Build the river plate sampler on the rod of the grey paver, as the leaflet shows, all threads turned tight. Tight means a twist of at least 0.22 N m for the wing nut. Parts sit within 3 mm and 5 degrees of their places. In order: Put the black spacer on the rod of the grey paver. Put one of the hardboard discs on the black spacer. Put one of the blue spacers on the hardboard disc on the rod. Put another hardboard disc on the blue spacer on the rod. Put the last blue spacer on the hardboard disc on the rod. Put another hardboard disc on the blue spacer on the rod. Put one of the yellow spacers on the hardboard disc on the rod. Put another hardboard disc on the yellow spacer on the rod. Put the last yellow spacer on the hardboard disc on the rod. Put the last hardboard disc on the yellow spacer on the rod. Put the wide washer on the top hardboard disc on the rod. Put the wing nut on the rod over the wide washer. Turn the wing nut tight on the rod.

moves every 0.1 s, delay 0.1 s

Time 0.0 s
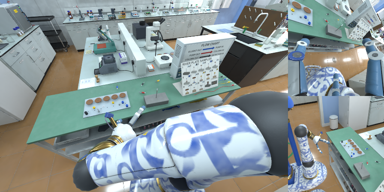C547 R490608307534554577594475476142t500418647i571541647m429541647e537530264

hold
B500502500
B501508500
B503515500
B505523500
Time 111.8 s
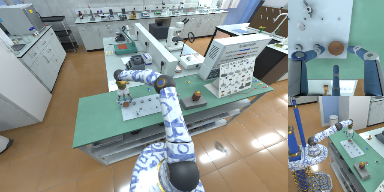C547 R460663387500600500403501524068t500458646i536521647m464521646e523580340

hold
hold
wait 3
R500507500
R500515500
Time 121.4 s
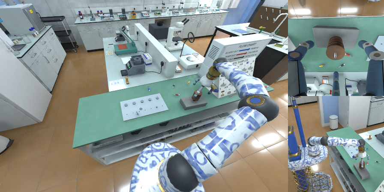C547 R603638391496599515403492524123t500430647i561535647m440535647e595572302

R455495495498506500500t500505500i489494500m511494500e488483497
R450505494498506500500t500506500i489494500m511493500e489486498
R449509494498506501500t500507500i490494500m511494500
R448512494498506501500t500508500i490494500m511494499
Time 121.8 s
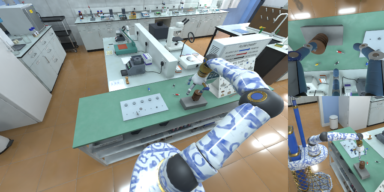C547 R585634389498599512405494531100t500438647i548528647m452528646e590564301

R448513494498506501500t500508500i490494496m511494495
R450512494498506501500t500508500i490494492m510494491
R450512494498506501500t500509500i490494488m511493488e485494510
R449512493498506501500t500510498i489494490m510494491e484496511
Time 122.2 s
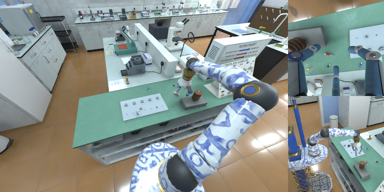C547 R563640386499600510409495541072t500448647i535521643m466520642e582559304

R450513494498506501500t500512493i490494494m509495495e482496513
R450513494498506500500t500512489i496498497m503498498e480497515
R449513494498506500500t500512488i497498499m503498499e479498516
R449512494499506501500t500510493i498499500e478500517
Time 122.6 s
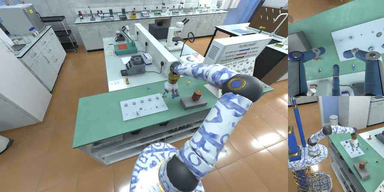C547 R541646383500600507413496549045t500463640i524514633m476514633e574557310

R449512494499506501500t500508497e477501517
R449513493498506501500t500499503i496497498m504498498e475503519
R450513493498506501500t500493503i499500500m501500500e474505519
R450513493498506501500t500499499m500500501e473507519
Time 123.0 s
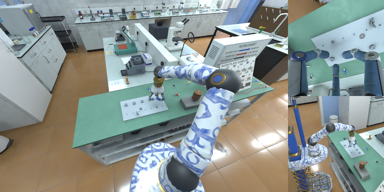C547 R519651381500600504418497558036t500472634i522513632m478512632e563557318

R450513493498506500500t500503497i503502501m497502501e471508519
R455518495498506500500t500510494i495497496m504497496e473511519
R464525496499506501500t500504499i501500500m499500500e477514519
R479524497499505501500i501500501m499500501e486513514
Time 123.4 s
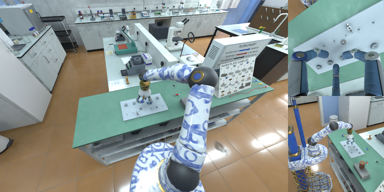C547 R498658378500600501424500565035t500473632i521513632m479512632e551561327

R492518498499503500500
R499510500
hold
hold
